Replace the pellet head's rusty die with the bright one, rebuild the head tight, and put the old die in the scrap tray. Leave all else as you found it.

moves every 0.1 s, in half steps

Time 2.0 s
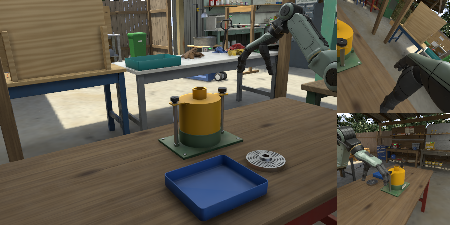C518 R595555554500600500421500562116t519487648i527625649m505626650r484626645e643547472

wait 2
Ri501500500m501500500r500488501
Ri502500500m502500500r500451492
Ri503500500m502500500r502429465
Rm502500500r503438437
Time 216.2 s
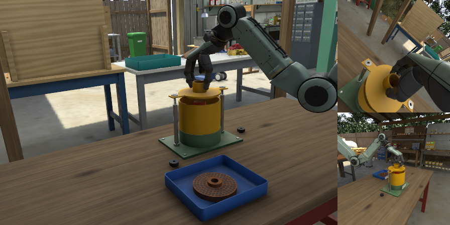C518 R530556502500600500436500577042t520524649i532585650m508585649r486552568e608551442

R502512499
R500514500
R500514500
R500512500
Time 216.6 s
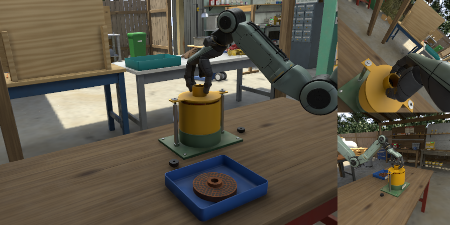C518 R530559502500600500436500577042t520524649i532585650m508585649r486552568e609553441

R500512500
R500510500
R500504500
R500500500
hold
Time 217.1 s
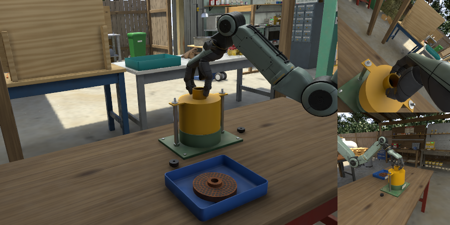C518 R530562502500600500436500577042t520524649i532585650m508585649r486552568e610554441

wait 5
R502502499t502520496i498490498m500491497
Rt500501500i500499500m500499500
Rt500499500i500501500m500501500
hold
Rt500499500i500501500
R500502500m500501500
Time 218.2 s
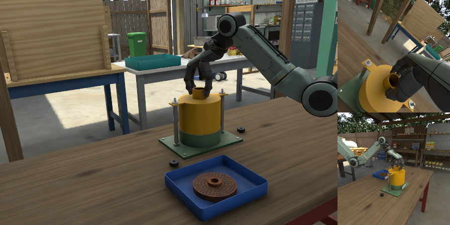C518 R530562502500600500436500577047t520522649i532588650m508587650r486552568e610554441

Rt500495500i500504500m500504500r500500501
R500498500t500493500i499508500m500508500r500498505
R500490500t500496500r500497508
R500480500t500499500i499503500m500503500r500497508
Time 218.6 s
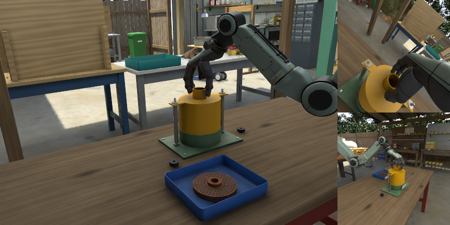C518 R530561502500600500436500577060t520516649i531595650m508595650r486549574e610554441

R500468500t500502500r500499506
R499462498r500499504
R496466493500498500500
R491474484
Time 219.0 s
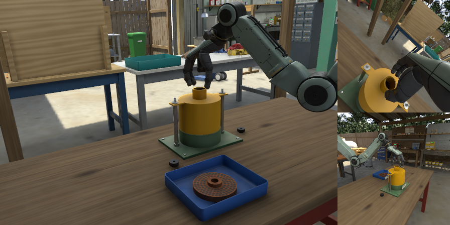C518 R529553501499600500436500576058t520518649i531595650m508594650r487548579e607551442

R481476467499496498500r500500501
R473478448499494498500
R464486431500492500500
R458496421500490500500
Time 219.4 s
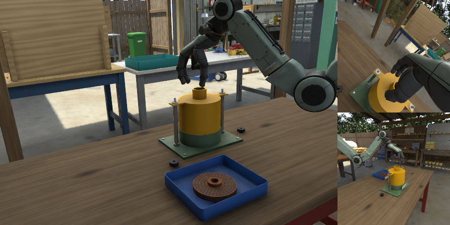C518 R524549491500600500432500574058t520518649i531595650m508594650r486548580e603549438

R457514419500488500500
R456530422500486500500
R459546427500486500500
R464558431500486500500
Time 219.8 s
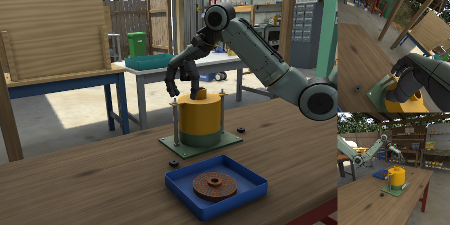C518 R513557471500600501425500566058t520518649i531595650m508594650r486548580e601552429

R468568440498486501500
R473576448498486501500
R478584457498486501500
R480588465501486502500
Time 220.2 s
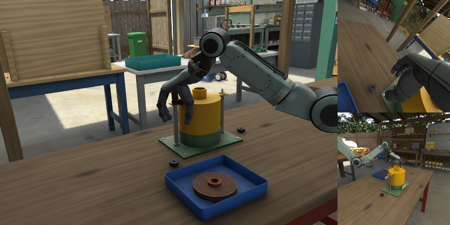C518 R507575460501600500418501557058t520518649i531595650m508594650r486548580e605557422

R484590472501488502500
R489586476498490501500
R491574484498492501500
R496560493501494502500
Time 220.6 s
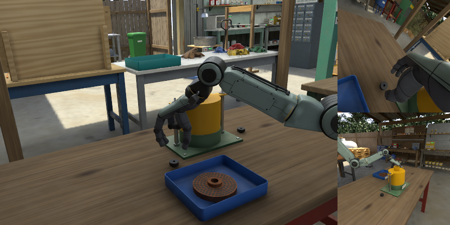C518 R504593455501600500414501551058t520518649i531595650m508594650r486548580e610562419

R498540497501496502500
R501526497
hold
hold
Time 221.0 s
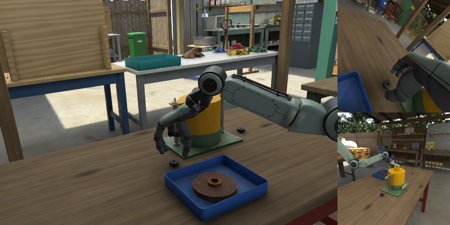C518 R504598455500600500413500550058t520518649i531595650m508594650r486548580e612563418

hold
hold
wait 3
R498506501t500503500i500496500m500497500
R498512501t500505500i500495500m500495500
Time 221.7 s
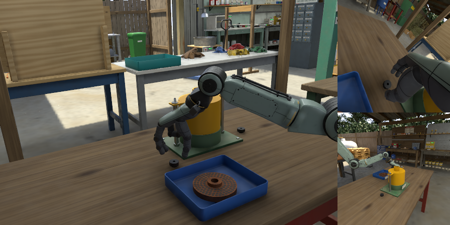C518 R504598455500600500413500550057t520518649i531594650m508594650r486548580e612563418

R497520502i500495500
R497528502t500504500i500495500m500495500
R497532502t500504500i500495500m500495500
R500532500t500504500i500495500m500495500
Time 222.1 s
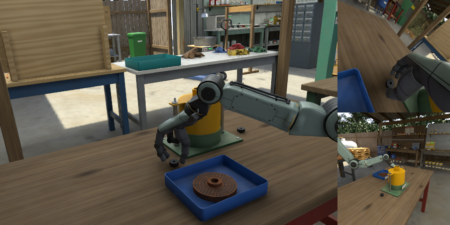C518 R503604455500600500413500550045t520524649i531587650m508587650r486548580e612563418

R500524500t500504500i500495500m500495500
R500514500t500504500i500495500m500495500
Rt500504500i500495500m500495500
Rt499505500i500495500m500495500
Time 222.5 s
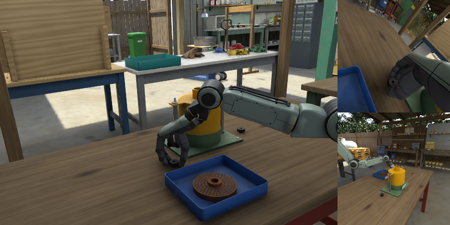C518 R503607456500600500413500550033t520529649i531580650m508580650r486548580e613564418

Rt499505500i500495500m500495500
Rt500505500i500495500m500495500
Rt500502500i500495500m500495500
Ri500499500m500499500
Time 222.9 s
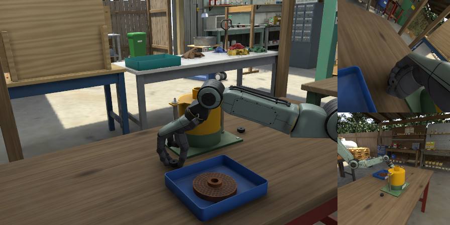C518 R503607455500600500413500550026t519531649i531576650m508576650r486548580e613564418

Rt500507498i500498499m500499499r500500499
R500496500t501512497i499497498m500497498r500500497
R500490500t501514496i499495498m500495497r500500496
R500478500t501511497i499494498
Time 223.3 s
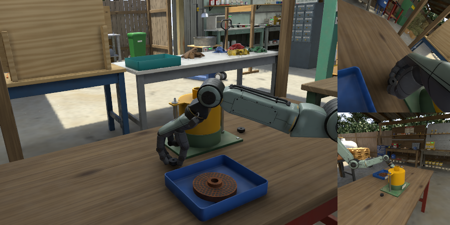C518 R504606455500600500413500550024t520534648i531576650m508577650r486548576e613564418

R501466502m500494498r500500496
R500446504
R500430509t500511498r500500497
R501414518r500501497
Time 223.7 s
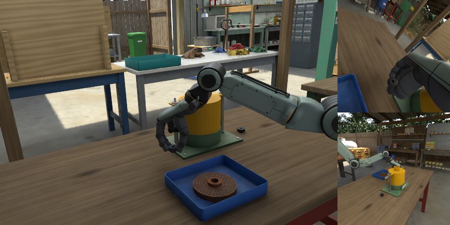C518 R504595457500600500413500550024t520534648i531576650m508576650r487548573e611562419

R502406524
R501400531r500501497
R503402537
R503404546r500501497
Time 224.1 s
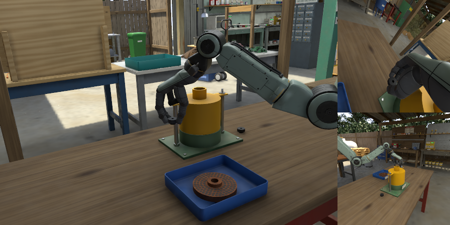C518 R504573463500600500413500550024t520533649i531576650m508576650r486549570e604556424

R504412555
R505424566
R508438576i499494499r500502499
R507460574
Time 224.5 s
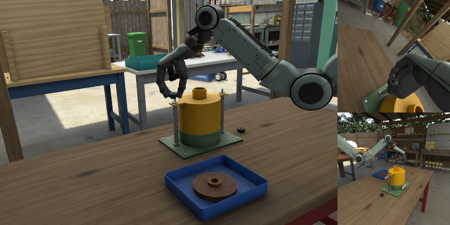C518 R506555480500600500413500550024t520533649i531576650m508576650r486551567e598547435

R505484566
R503498546
R502502529
hold
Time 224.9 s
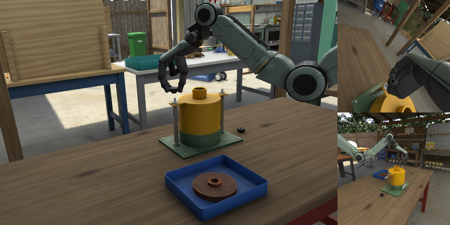C518 R506554489500600500413500550024t520533649i531576650m508576650r486552567e597543441

hold
hold
hold
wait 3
R501504502
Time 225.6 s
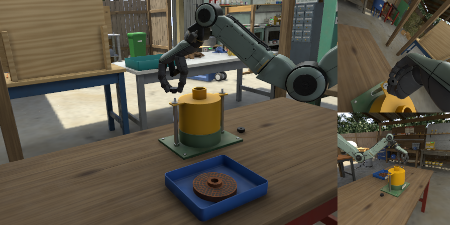C518 R506554489500600500413500550024t520533649i531576650m508576650r486552567e597543441

R501506502
R502512499
R502516499
R502518499
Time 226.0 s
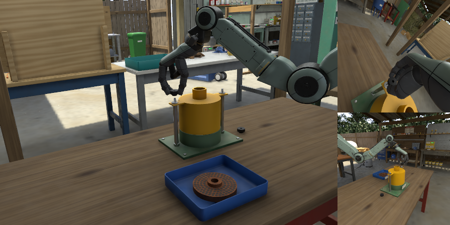C518 R507557489500600500413500550024t520533649i531576650m508576650r486552567e598544440

R502516499
R500516500
R500516500
R500514500
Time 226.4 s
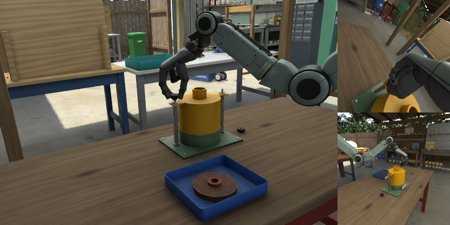C518 R507561489500600500413500550024t520533649i531576650m508576650r486552567e600546440

R500508500
R500502500500506500500
R500502500500514500500
R500502500500530500500
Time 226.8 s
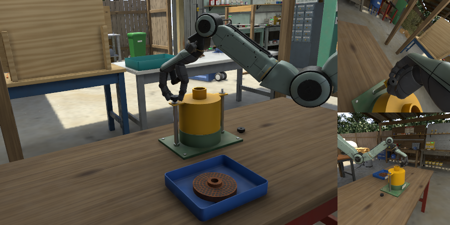C518 R507562489500600500416500554024t519533649i531576650m508576650r486552567e600546439

R500502500500546500500
R500502500500558500500
R500502500500566500500
R500502500502568499500
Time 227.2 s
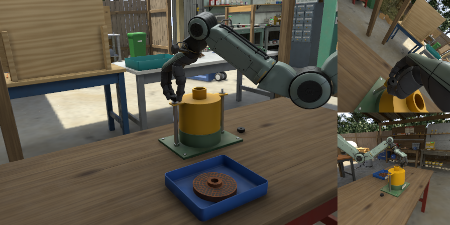C518 R507562489499600499446500584024t519533649i531576650m508576650r486552567e596545434

R500502500502562499500
R500500500502538499500
hold
hold
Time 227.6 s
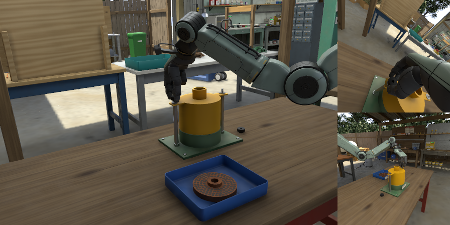C518 R507562489499600500474499596024t519533649i531576650m508576650r486552567e591541431

R500502500499500498500t501509498i499496499m500496499
R500504500t500503500i500499500m500499500
R500502500t500499500i500501500m500501500
hold
Rt500499500i500501500m500501500
